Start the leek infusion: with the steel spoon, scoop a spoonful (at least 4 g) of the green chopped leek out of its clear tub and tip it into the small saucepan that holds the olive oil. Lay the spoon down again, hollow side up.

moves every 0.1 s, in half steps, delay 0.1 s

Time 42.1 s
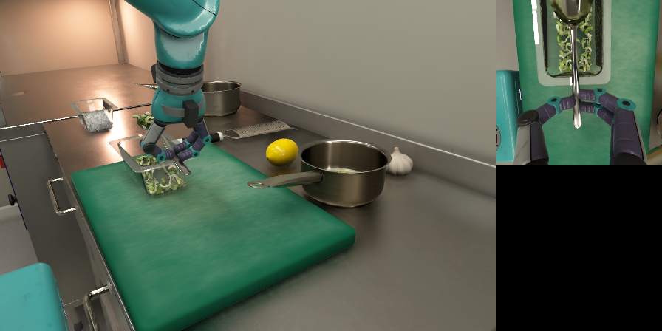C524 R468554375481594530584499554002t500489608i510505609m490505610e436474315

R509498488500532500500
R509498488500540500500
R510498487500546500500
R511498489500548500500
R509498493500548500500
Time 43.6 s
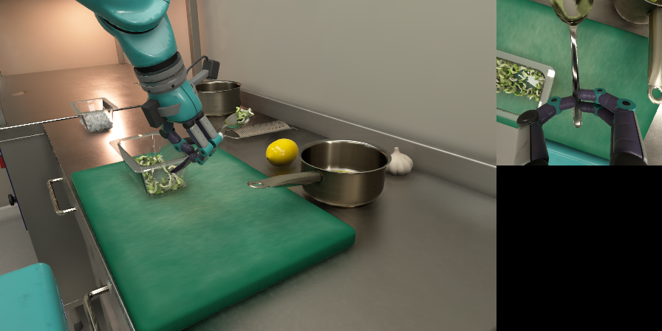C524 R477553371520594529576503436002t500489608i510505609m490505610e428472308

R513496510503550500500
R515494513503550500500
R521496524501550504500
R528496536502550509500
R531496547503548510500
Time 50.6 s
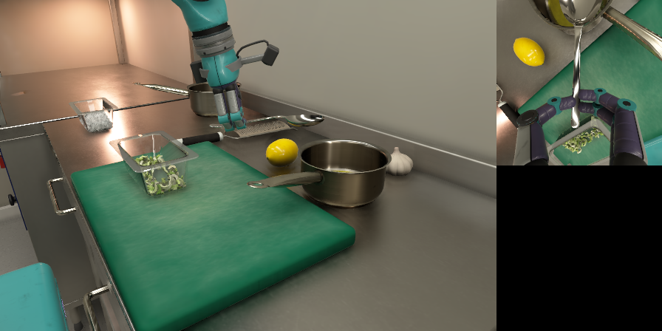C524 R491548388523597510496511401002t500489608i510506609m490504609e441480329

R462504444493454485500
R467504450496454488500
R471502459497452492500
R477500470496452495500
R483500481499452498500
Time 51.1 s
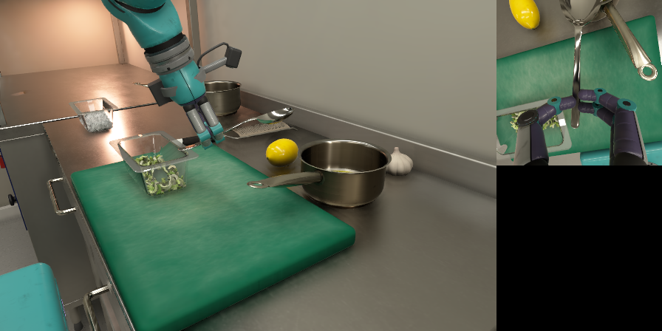C524 R481549374530594519541505409002t500489608i510506609m490504609e430473312

R486500488497452502500
R485498491494452502500
R485496494494450502500
R486494495492450503500
R489492499491452505500
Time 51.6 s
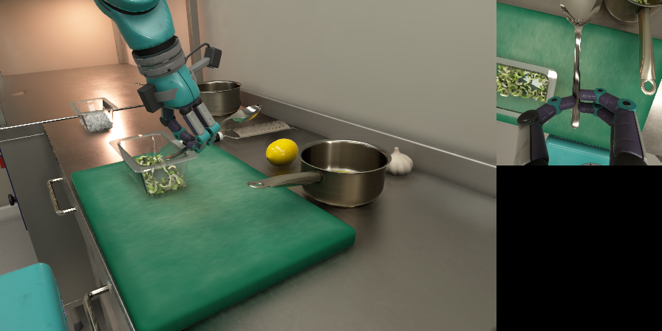C524 R476548371518594527578503437002t500489608i510506609m490504609e427472307

R487492500489452506500
R487490503488452504500
R488490504485454504500
R488490507482454503500
R487490510481454502500
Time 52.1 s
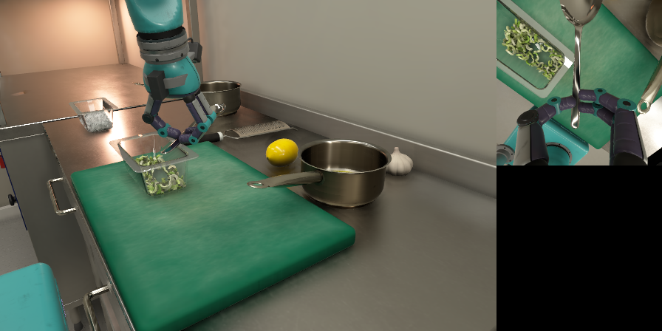C524 R472546371503598521597502478002t500489608i510506609m490504608e430472310

R484488512479456499500
R484486515476458498500
R485486517475458497500
R485486519475458494500
R483484521474460492500
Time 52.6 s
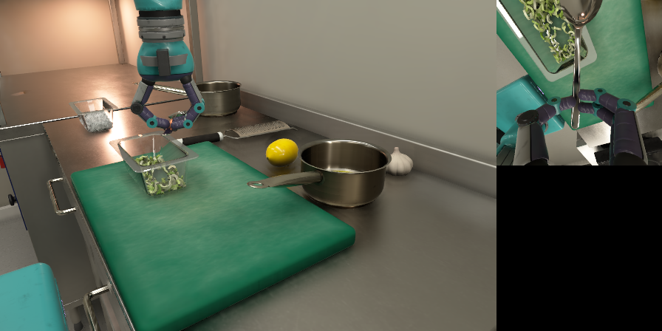C524 R468543374499600500598501520002t500489608i510506609m490504608e434475319

R481486522473462491500
R484488522477468490500
R488490517481474489500
R490492513485480491500
R493494510491486495500
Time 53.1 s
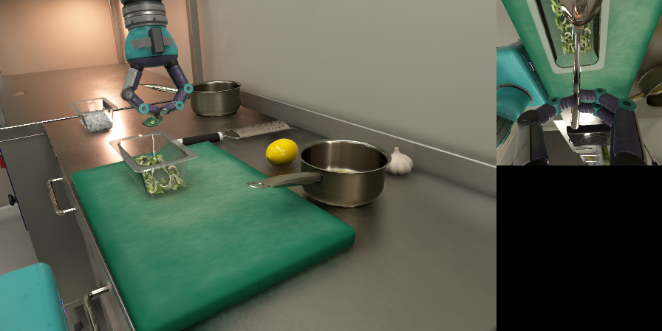C524 R464539379512597478586501551002t500489608i510506609m490504608e434478330

R496496505495494496500
hold
R500500500
hold
R501500502498498501500
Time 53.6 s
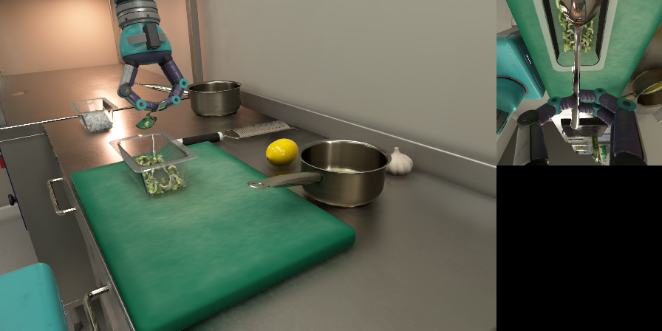C524 R463538381516595475583501556002t500489608i510506609m490504608e433479333

R507494509493486500500
R515490519486476498500
R512490526482472496500
R508492527480472493500
R504496528476476488500
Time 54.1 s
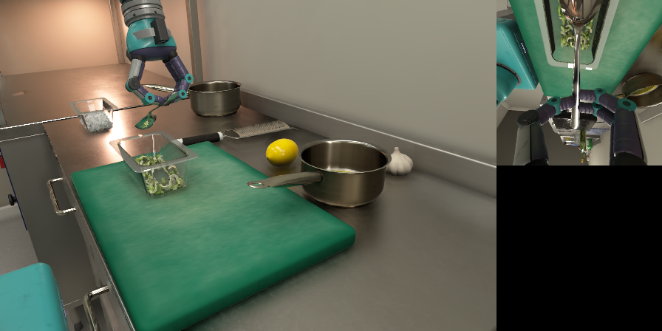C524 R465536384521592469574506567002t500489608i510506609m490504608e434483339

R499498528475480484500
R491502527477488480500
R481508525476494476500
R477518523476498476500
R477526523479500476500
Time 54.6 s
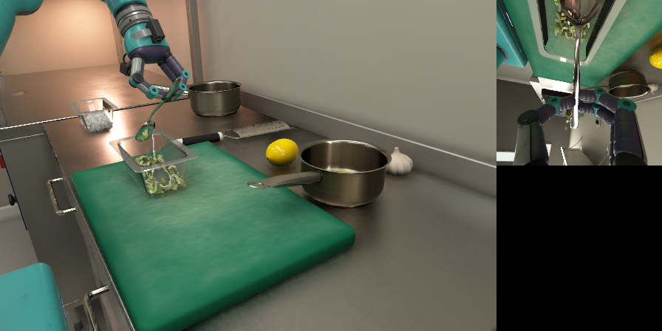C524 R464536391541578453564512576002t500489608i510506608m490504608e430493353

R482530516484500479500
R489528509489500486500
R496522498495502494500
R501516489500504500500
R509512478502508503500
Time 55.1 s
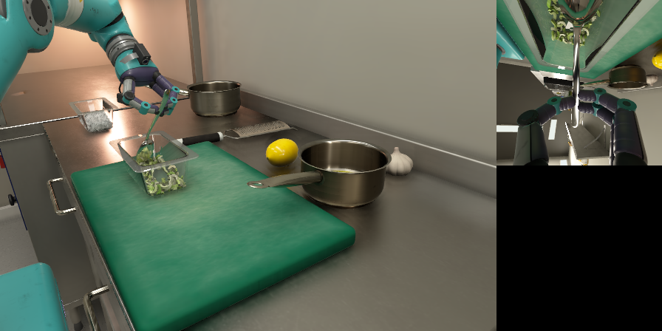C524 R460543394552564443566512574002t500489608i510505608m490504609e426502361

R514508472502510503500
R514506469504512505500
R513506467504514505500
R513504467502514503500
R513502467502514503500
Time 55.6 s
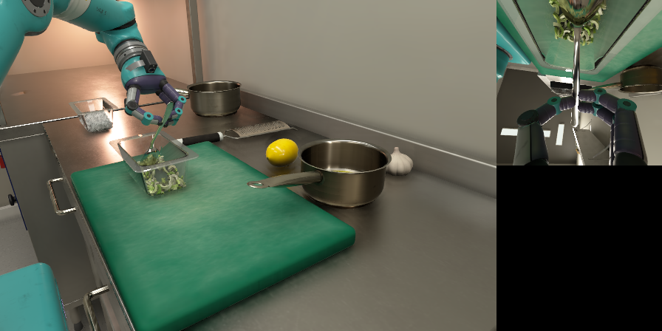C524 R463545387544567440573512567002t500489608i510505608m490504609e430497356

R513500465501514502500
R513500465500514500500
R511498469500512500500
R511494471500510500500
R510484474500508500500
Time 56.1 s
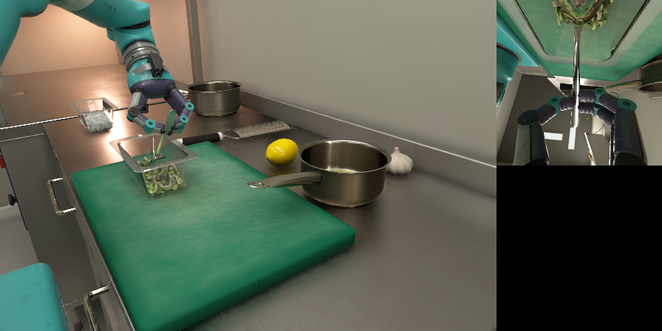C524 R466545378535569436581512558002t500489608i510505608m490504609e433492351

R510474477499506498500
R510466480494504495500
R511466481490500493500
R507480490491500495500
hold
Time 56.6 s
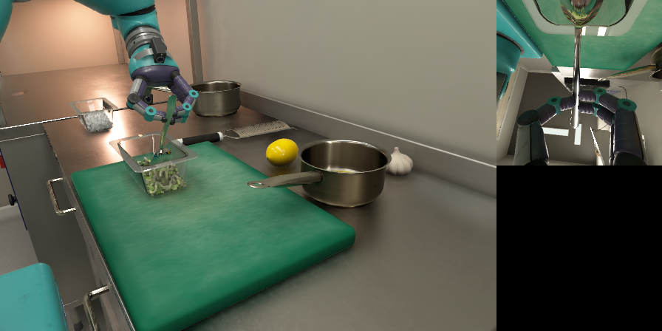C524 R469538371534565432584512554002t500489608i510505608m490504608e434489347

hold
hold
R495514491497500500500
R491528485
R491528489499500498500
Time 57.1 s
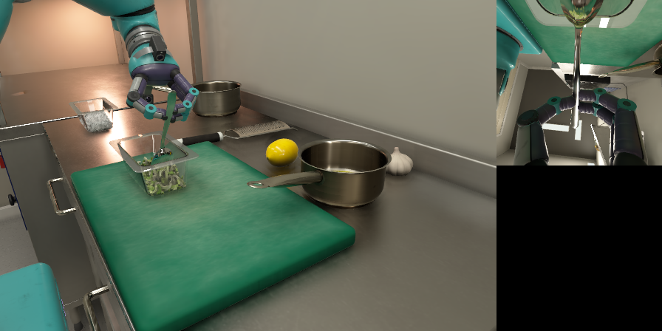C524 R469539370535563430584512553002t500489608i510505608m490504608e434489347

R496524498500500500500
R500524503509500505500
R500524503517500512500
R498524501522500516500
R496526505528500516500
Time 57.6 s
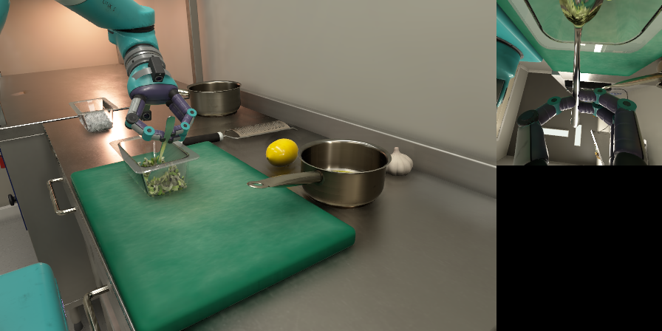C524 R468546369532568434583512554002t500489608i510505608m490504609e434488346

R495526509529500518500
R493522510526500518500
R491520515521500514500
R488518517519500511500
R487516520516500511500
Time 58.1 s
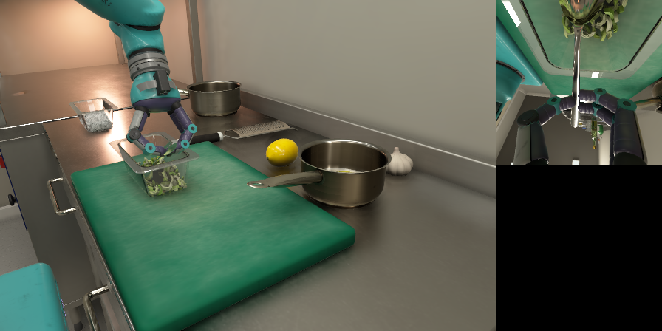C524 R466553372521585452582512556002t500488608i510505608m490504609e435484340

R487514520515500509500
R487514523513500507500
R487512520510500507500
R491508512506500505500
hold
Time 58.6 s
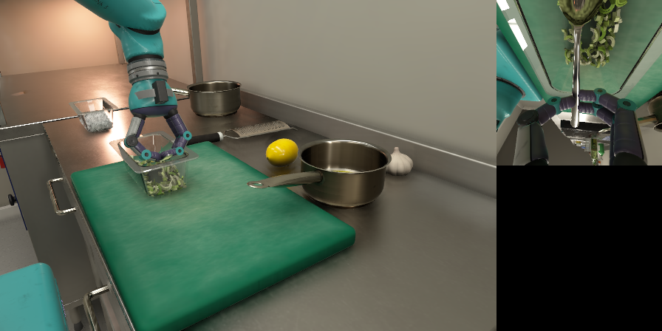C524 R462557378513592464581511558002t500488608i510505608m490504609e435484340

hold
hold
hold
hold
hold
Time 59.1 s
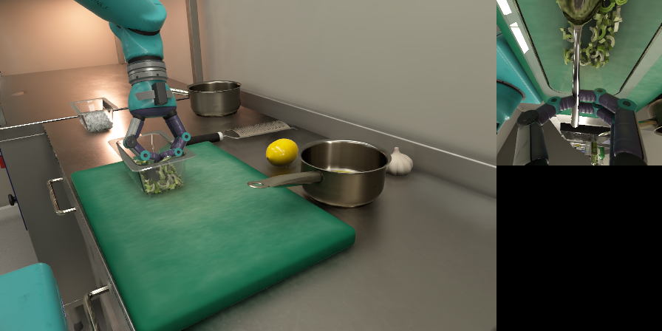C524 R462558379513593465581511558002t500488608i510505608m490504609e435483340

hold
hold
hold
hold
hold
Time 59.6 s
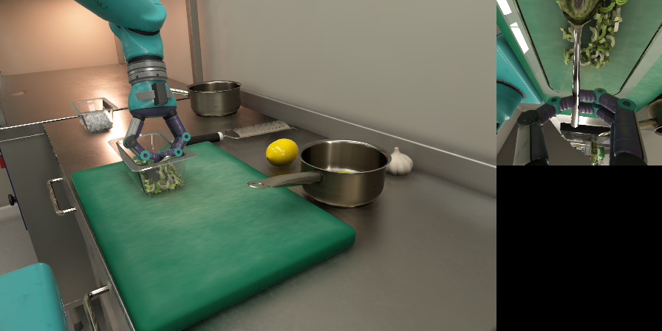C524 R462558379513593465581511558002t500488608i510505608m490504609e435483340

hold
hold
hold
hold
hold
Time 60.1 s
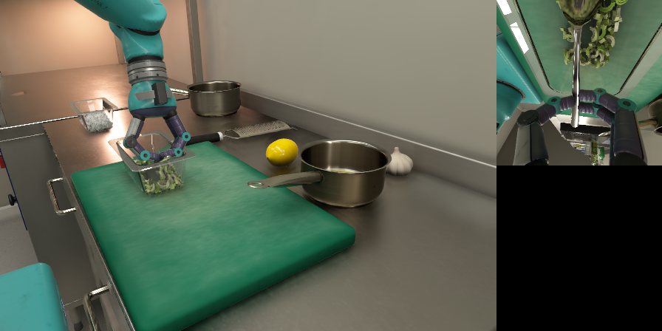C524 R462558379513593465581511558002t500488608i510505608m490504609e435483340

R500496497504500502500
R501490492510502507500
R501492489520502513500
R505498491525500516500
R505502494529500518500
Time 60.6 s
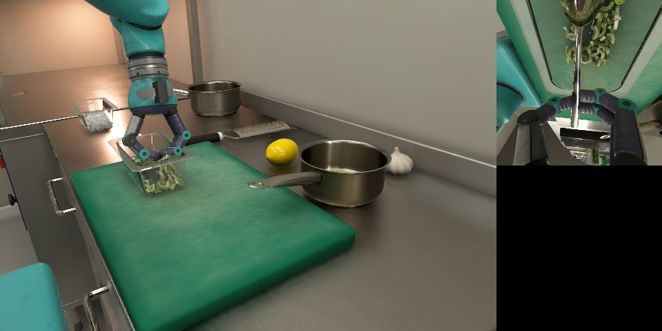C524 R462557377507596473581510558002t500489608i510506608m490504608e435481335

R504504495530500520500
R502502496530500520500
R502502499529500518500
R502502499529500518500
R503498498530500520500
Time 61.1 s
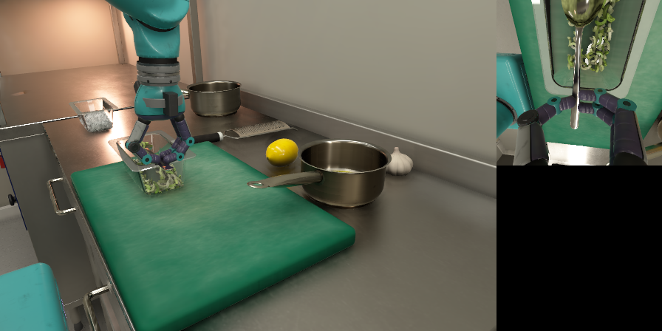C524 R462558377490600500579508561002t500489608i510506609m490504608e436477325

R509486495530500520500
R515478493526500518500
R511484494516500511500
R503494498
hold
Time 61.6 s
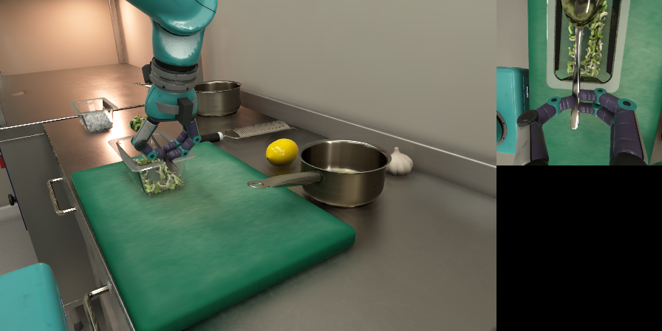C524 R464554376475594523578505562002t500489608i510506609m490504608e438475318

hold
hold
hold
R503500498501508502500
R507500492501516502500
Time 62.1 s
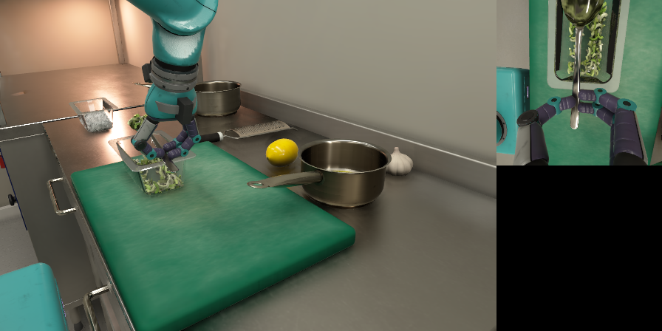C524 R464554376475594523578505562002t500489608i510506609m490504608e437475318

R509498485500522500500
R511498484500530500500
R514498482500540500500
R518498481500546500500
R518498484500548500500
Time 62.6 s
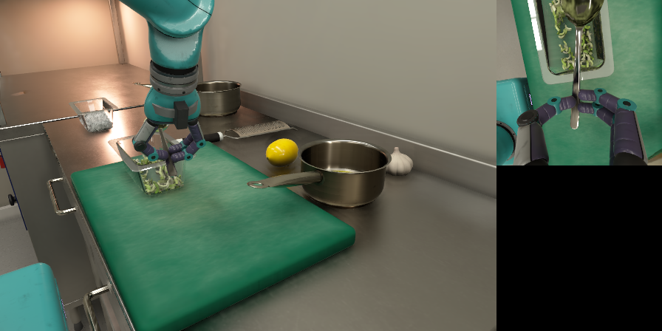C524 R467554373481594529591506540002t500489608i510506609m490504608e435474314

R519498488500550500500
R518498491500550500500
R518496494500548500500
R519496498500548500500
R520496500501550502500
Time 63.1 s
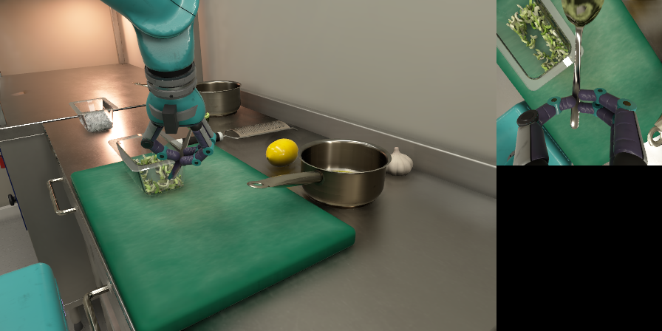C524 R472554370496594535600506495002t500489608i510506609m490504608e431472309

R520496503501550502500
R519496505501548502500
R519496508501550502500
R520496510501550502500
R520496510501550502500
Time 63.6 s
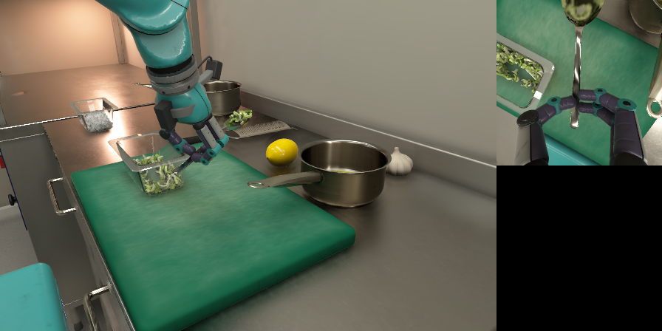C524 R478553370511594534586508450002t500489608i510506609m490504608e430472309

R521496511501550502500
R522496516501548502500
R523496520501550502500
R525496529502550503500
R528496536503548508500
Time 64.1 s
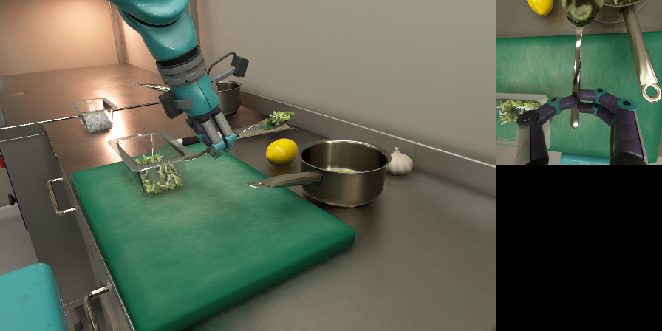C524 R484552374524594526553510416002t500488608i510506609m490504608e432473313

R531496544503548510500
R535496552504548512500
R537496555505546516500
R539494553507544519500
R539492543511538521500
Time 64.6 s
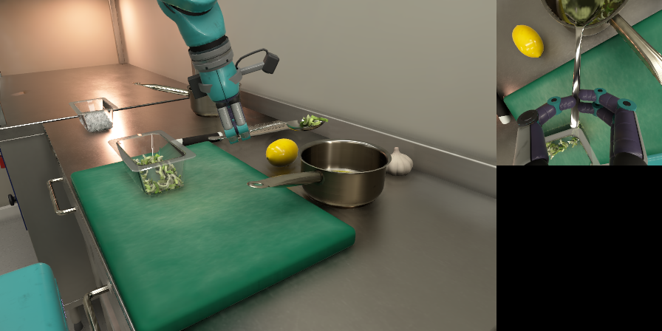C524 R493551387523596517509516402002t500488608i510506609m490504608e442479327

R536488530514530525500
R533478520516524531500
R530472512518520537500
R528470506519516541500
R525468503522514541500
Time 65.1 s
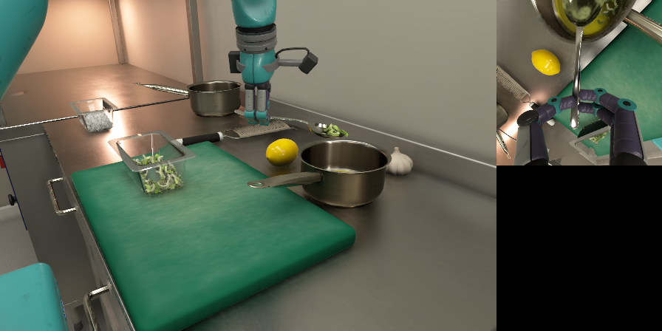C524 R502546395501597525475525406002t500489608i510506609m490504608e455488334

R524468502523512540500
R524470499525512542500
R526474495526512540500
R529478492529512538500
R530480490531514537500
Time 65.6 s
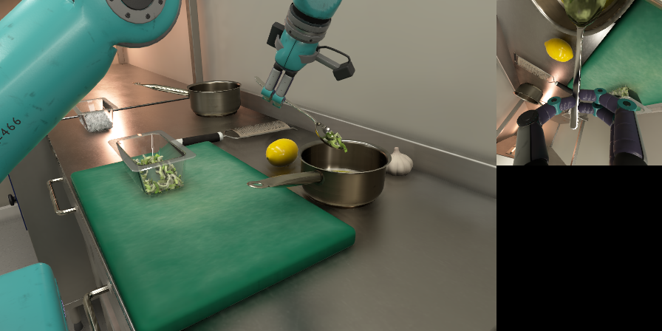C524 R509537396470583547453530417002t500489608i510506609m490504608e471500333

R530482487531518534500
R529484488532524531500
R526486488531528527500
R521492489527530519500
R517494492524534514500
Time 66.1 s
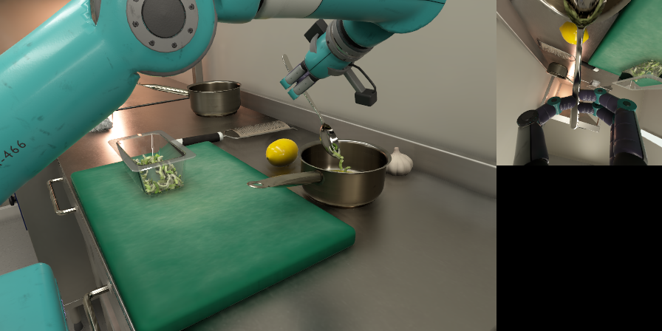C524 R516532393461554575429534439002t500489608i510506609m490504608e478503325

R514494495521540511500
R512496496522542509500
R510498497519544505500
R509498498516546505500
R506496498516546505500
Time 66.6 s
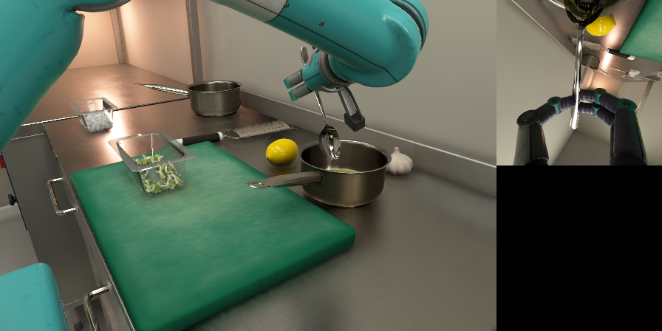C524 R521530392489532594409536477002t500489608i510506608m490504608e469490318

R504498499517548502500
R504500499514548499500
R502498499513546500500
R500498500510542500500
R501500502509536498500
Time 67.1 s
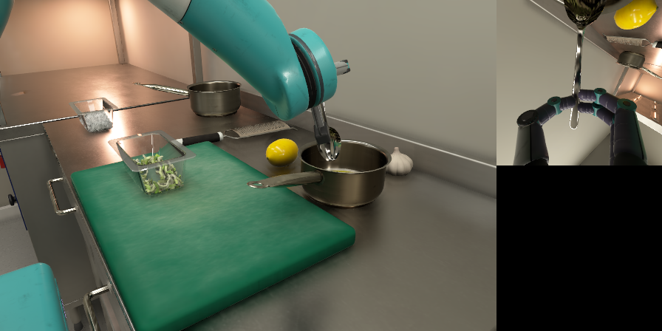C524 R523529391531518593409534523002t500489608i510506609m490504608e456482316

R501500502506526498500
R500500500503518498500
R500500500502510499500
R500500500
hold
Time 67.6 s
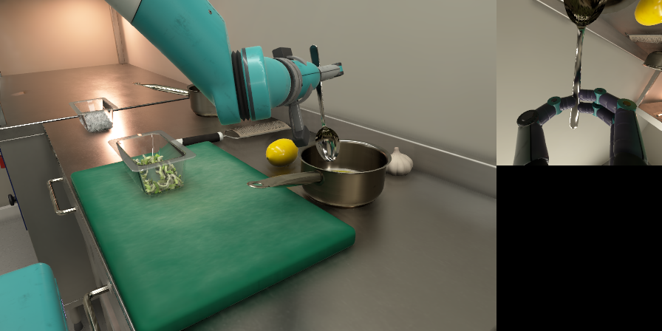C524 R523530391551514585417534544002t500489608i510506608m490504608e451479318

hold
R500498500498494501500
R500498500498486501500
R502498499496478501500
R502500499492470503500
